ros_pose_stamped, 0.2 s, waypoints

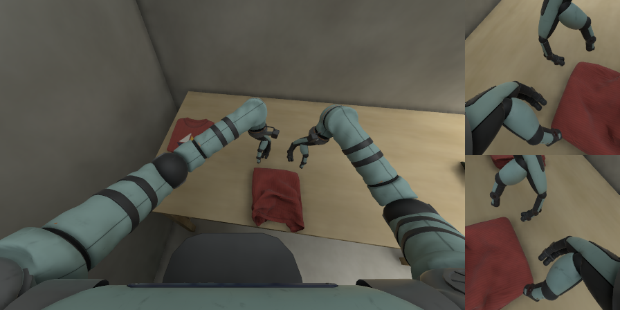R 425 -240 79, -56 8 -82, 79 35 -50, 46, tips 13 10 104, 17 68 105, 3 69 105. L 443 -115 78, -56 8 -82, -66 55 51, 46, tips 13 -10 104, 18 -68 105, 3 -69 105. Base. Head 0 50. Camera 121 -1 580, 56 0 -83, 0 -100 0
right_pose: {position: {x: 0.4254, y: -0.2396, z: 0.0789}, orientation: {x: -0.554, y: -0.778, z: 0.135, w: 0.264}}
right_gripper: {position: 0.0459}
right_thumb: {thumb_x: 0.0126, thumb_y: 0.0099, thumb_z: 0.1043}
right_index: {index_x: 0.0173, index_y: 0.0680, index_z: 0.1049}
right_middle: {middle_x: 0.0032, middle_y: 0.0687, middle_z: 0.1054}
left_pose: {position: {x: 0.4434, y: -0.1147, z: 0.0784}, orientation: {x: 0.440, y: -0.847, z: -0.172, w: 0.242}}
left_gripper: {position: 0.0458}
left_thumb: {thumb_x: 0.0129, thumb_y: -0.0101, thumb_z: 0.1043}
left_index: {index_x: 0.0178, index_y: -0.0684, index_z: 0.1053}
left_middle: {middle_x: 0.0034, middle_y: -0.0685, middle_z: 0.1052}
base: {forward: 0.0000, left: 0.0000, turn_left: 0.000}
head: {pan: 0.000, tilt: 0.874}

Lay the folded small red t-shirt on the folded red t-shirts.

right_pose: {position: {x: 0.4210, y: -0.2400, z: 0.0648}, orientation: {x: -0.547, y: -0.768, z: 0.153, w: 0.296}}
right_gripper: {position: 0.0461}
right_thumb: {thumb_x: 0.0126, thumb_y: 0.0097, thumb_z: 0.1042}
right_index: {index_x: 0.0173, index_y: 0.0682, index_z: 0.1049}
right_middle: {middle_x: 0.0032, middle_y: 0.0687, middle_z: 0.1053}
left_pose: {position: {x: 0.4386, y: -0.1152, z: 0.0643}, orientation: {x: 0.433, y: -0.833, z: -0.199, w: 0.279}}
left_gripper: {position: 0.0460}
left_thumb: {thumb_x: 0.0130, thumb_y: -0.0100, thumb_z: 0.1043}
left_index: {index_x: 0.0177, index_y: -0.0688, index_z: 0.1053}
left_middle: {middle_x: 0.0034, middle_y: -0.0688, middle_z: 0.1051}
base: {forward: 0.0006, left: 0.0001, turn_left: 0.000}
head: {pan: 0.000, tilt: 0.866}
